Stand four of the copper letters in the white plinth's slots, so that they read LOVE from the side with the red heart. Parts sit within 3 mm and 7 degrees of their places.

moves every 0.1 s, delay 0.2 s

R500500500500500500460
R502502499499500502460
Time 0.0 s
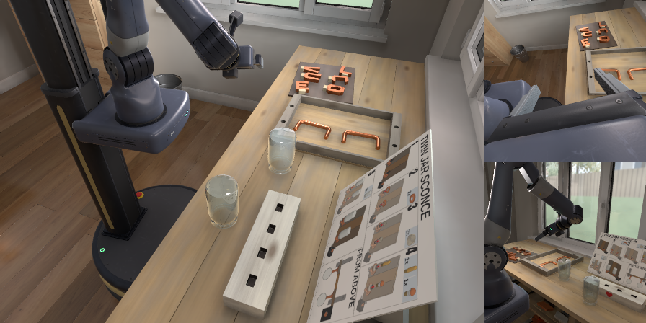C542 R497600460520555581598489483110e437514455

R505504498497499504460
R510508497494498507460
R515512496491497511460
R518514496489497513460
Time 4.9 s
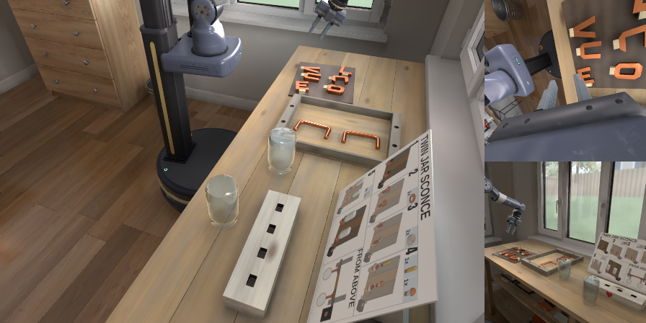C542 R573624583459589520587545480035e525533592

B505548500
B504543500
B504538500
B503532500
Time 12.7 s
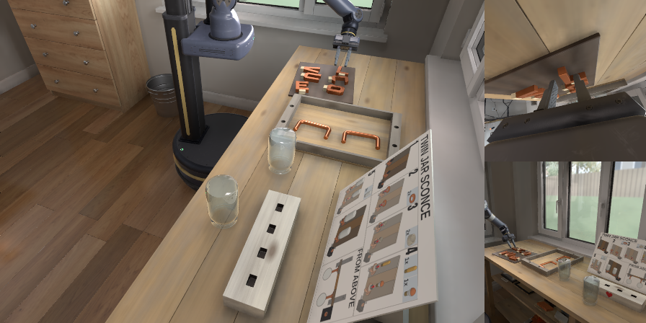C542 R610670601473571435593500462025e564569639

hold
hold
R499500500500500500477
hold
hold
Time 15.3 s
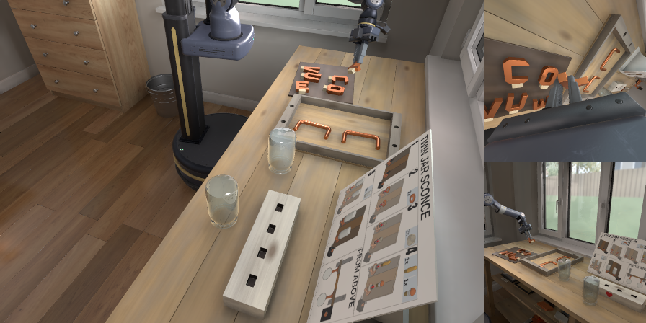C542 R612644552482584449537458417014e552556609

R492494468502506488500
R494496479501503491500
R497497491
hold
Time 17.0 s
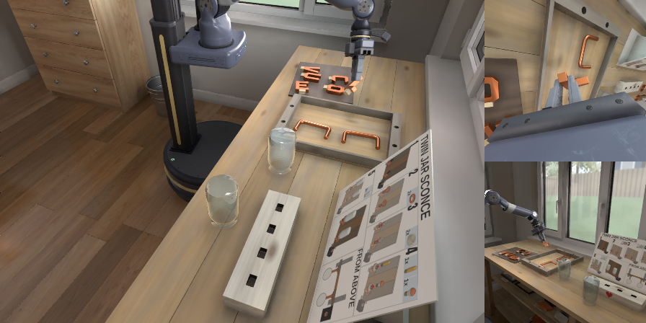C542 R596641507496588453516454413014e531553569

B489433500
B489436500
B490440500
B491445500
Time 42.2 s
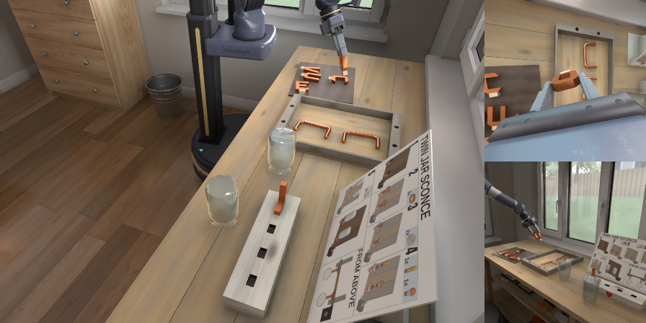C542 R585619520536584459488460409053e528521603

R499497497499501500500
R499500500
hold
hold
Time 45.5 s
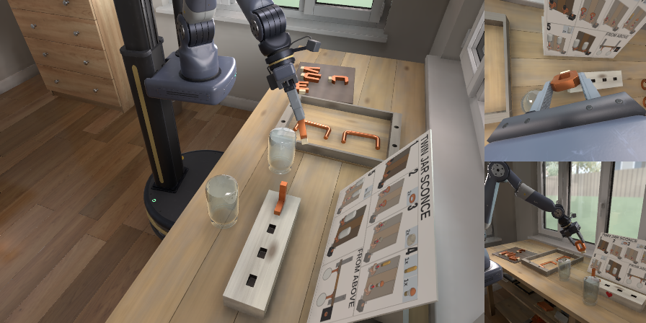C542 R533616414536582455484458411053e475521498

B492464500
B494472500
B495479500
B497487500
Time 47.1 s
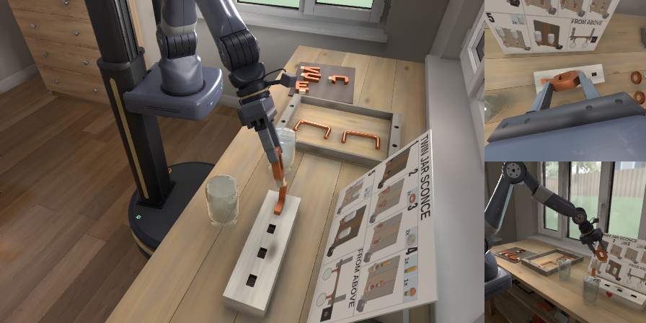C542 R516621381533584457473465410053e467527468

R487528486515505506500
R494523495515503506500
R499518501514503506500
R503514505513502506500
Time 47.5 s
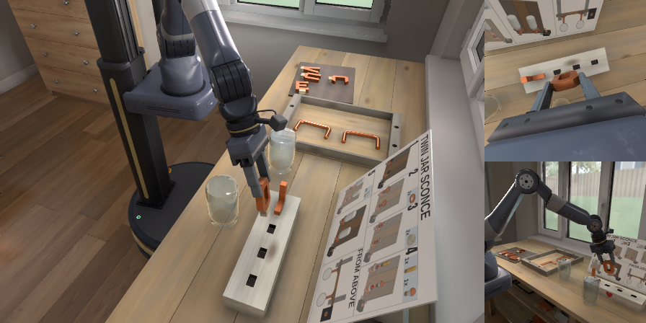C542 R509634372525593473466482408053e469538455

R504513507511501505500
R503511506507501503500
R503510504504501502500
hold
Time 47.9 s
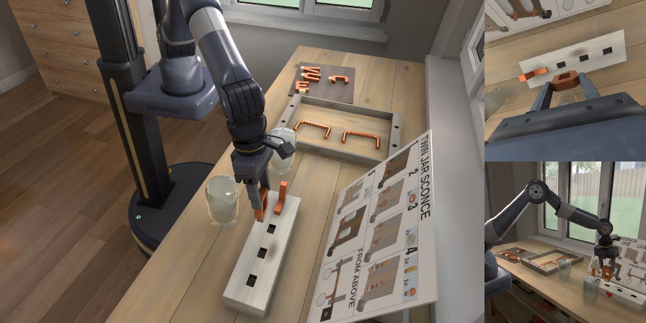C542 R510640374517598490465497407053e472546450

R500502501
hold
hold
hold
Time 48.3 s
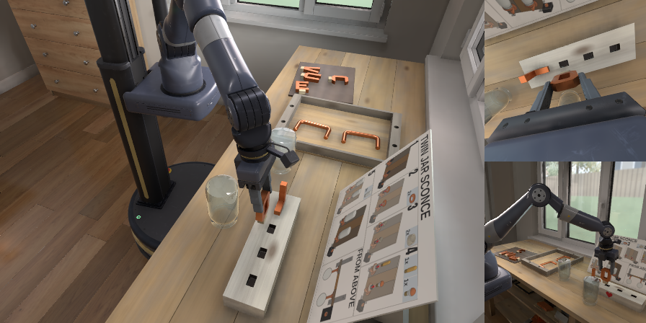C542 R511643374515599492464498407053e473547449

hold
R500498501
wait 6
R507502498500499500500
R513505495501499500500
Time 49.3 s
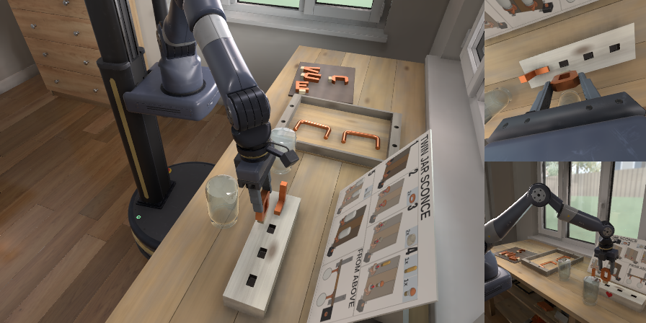C542 R511642374515598492464498407053e473547449

R514508495
R510509497
R506508499
R503506500
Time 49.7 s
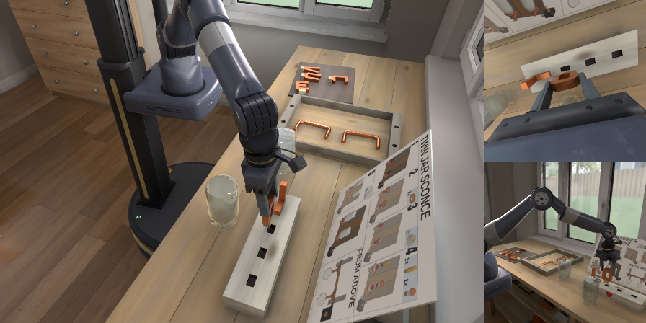C542 R516645372515599494465499406053e476552446

R500505501
R499506501
R499507501
R500508501
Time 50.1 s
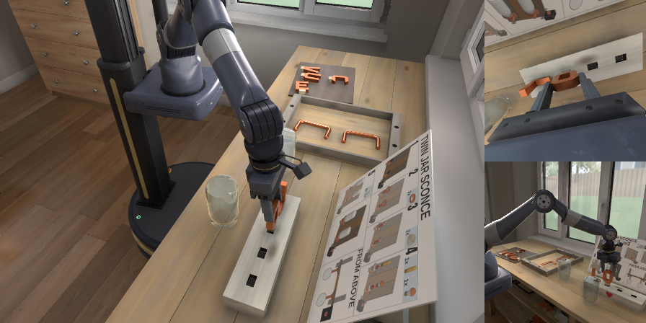C542 R517648372515599493465499406053e477554445

R500509501
R500508501
hold
hold
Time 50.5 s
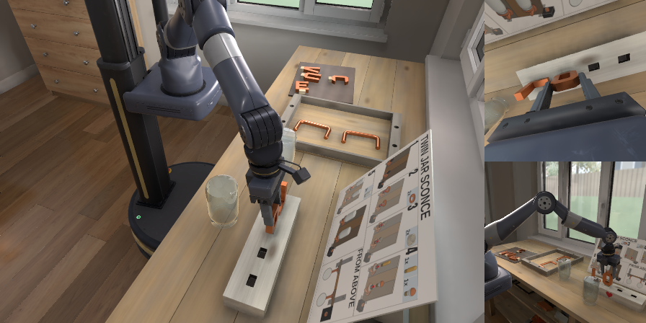C542 R517652372515599493465499406053e477556444

R500499501
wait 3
R500499501500500500510
R500499501500500500509
hold
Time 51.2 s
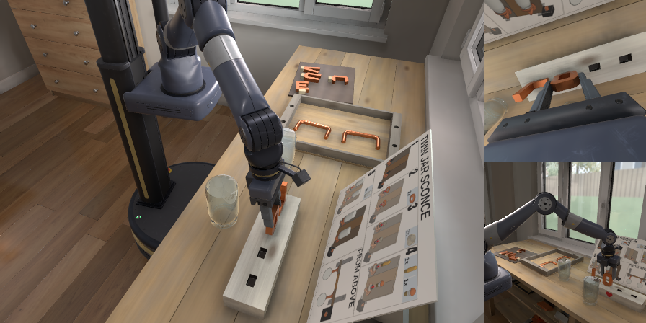C542 R517652372515599493465499406055e478556444

hold
R499496501
R499487501
R498477501499499501500
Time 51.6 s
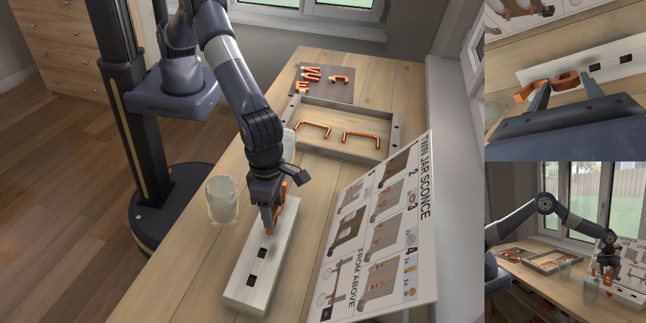C542 R517652372515599493465499406062e477555445

R497469502497499505500
R496470504496498510500
R495478506496498514500
R493485509496498517500
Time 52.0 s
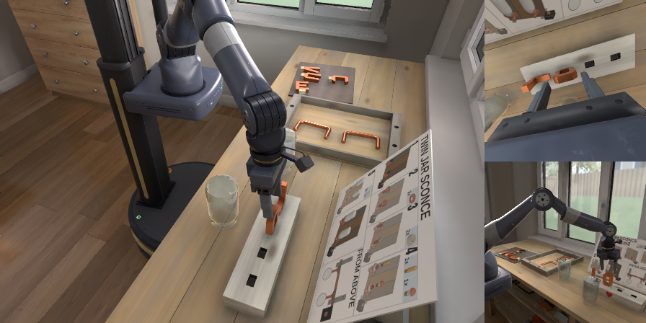C542 R516641372508599490467493406062e478550449

R493487512498498519500
R493488514501499519504
R494489516504500518500
R496488518506501517500
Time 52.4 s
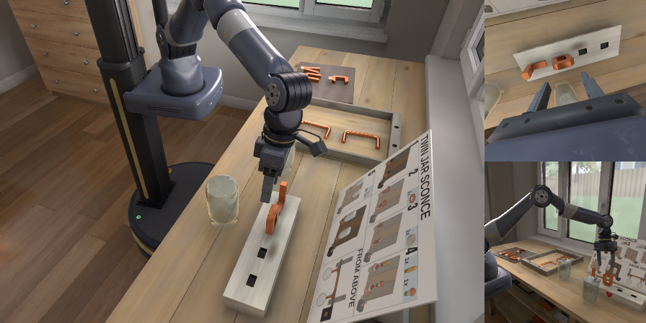C542 R513635377482598488473483405063e483549452

R498487520507502516500
R499488519508502514500
R499489516507502510500
R499493511505501506500
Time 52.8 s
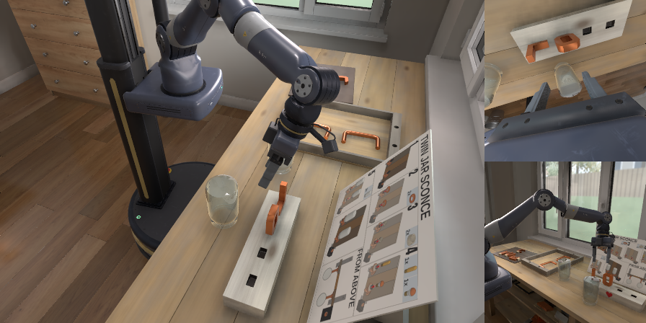C542 R513630385460591498475487404066e490554453

R499496505502501503500
hold
hold
hold
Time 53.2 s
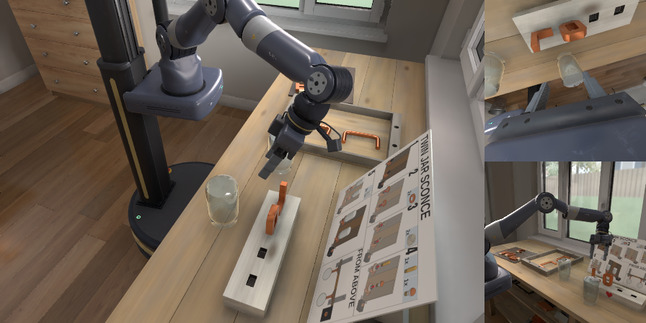C542 R513628387454589503474490404066e491556452

hold
hold
R499500501
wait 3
B500502500
B501507500
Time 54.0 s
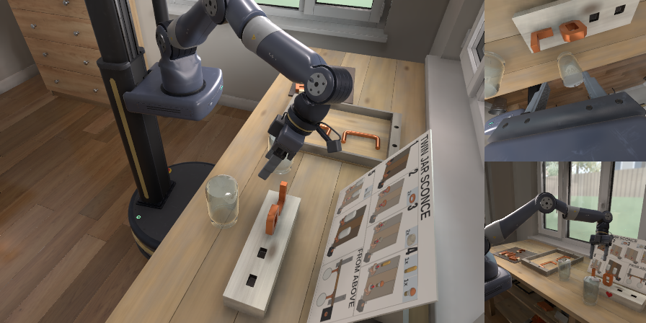C542 R513628387454589503474490404066e491556452

R499499501 B502513500
B503519500
B503525500
B504531500
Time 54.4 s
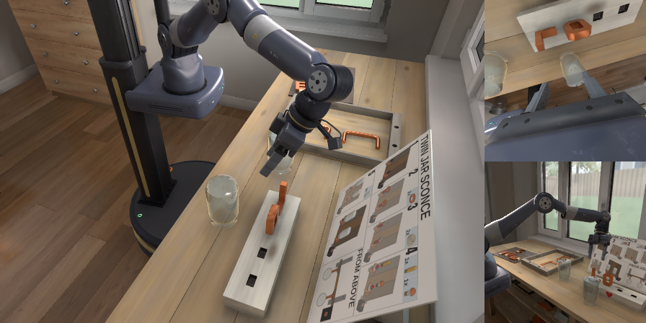C542 R514629392454589503474490404066e493556457

B505536500
B506541499
B506546499
B506550500
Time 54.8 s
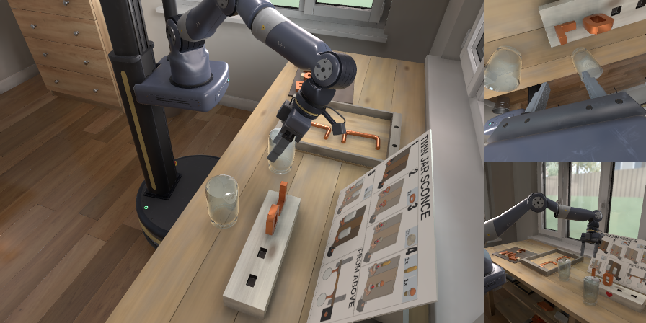C542 R520629406454589503474490404066e499556471

B507555500
B508559500
B509562500
B509564500
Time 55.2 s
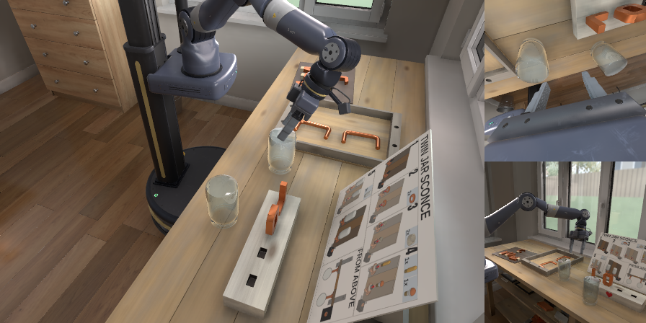C542 R528629428454589503474490404066e507556493

B509567499
B509569499
B510572499
B510574500
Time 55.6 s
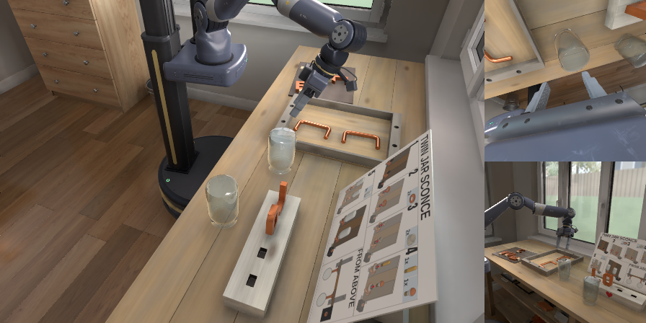C542 R539629454454589503474490404066e518556520

B510573500
B510574500
B510574499
B510573499
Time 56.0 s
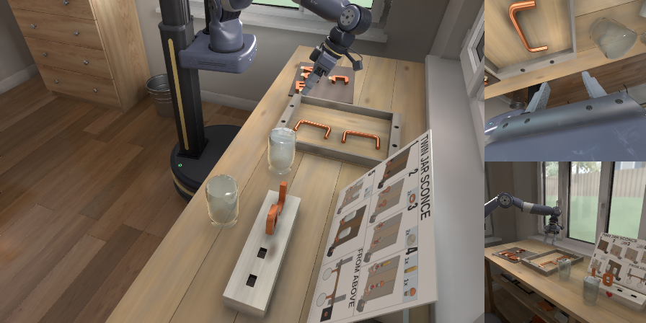C542 R551629484454589503474490404066e530556549

B509570500
B509570500
B509569500
B509565500
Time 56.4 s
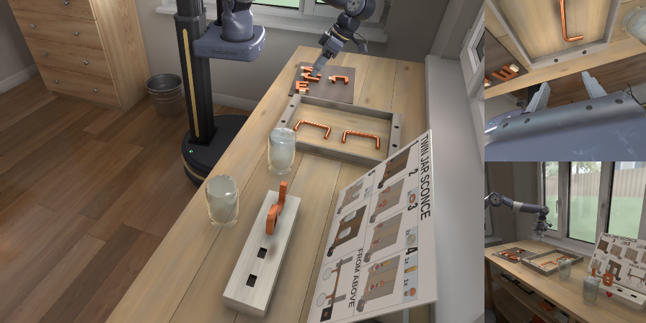C542 R562629513454589503474490404066e541556579

B508561500
B508558499
B507554499
B507551500
